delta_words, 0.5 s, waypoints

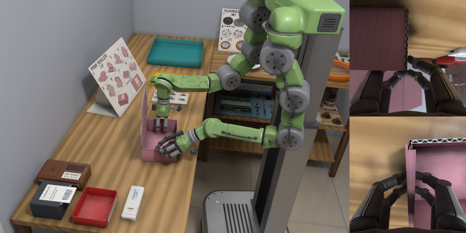R -34 1050 1427, -5 100 0, -2 0 -100, 9, tips 18 -7 145, 18 19 144, -18 19 144, -18 -7 145. L -32 1001 1192, -85 53 2, -2 0 -100, 3, tips 17 4 145, 18 -15 145, -18 -3 145, -18 6 145. Base. Camera 1070, 2 57 82, 100 -3 0

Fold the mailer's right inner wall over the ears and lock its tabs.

R left 1 near 2 tipaway 0 open 20t500486502i500506503m500506503r500486502 L right 1 down 12 tipright 1 close 3t501477486i500535480m500532477r500467477 B500500500
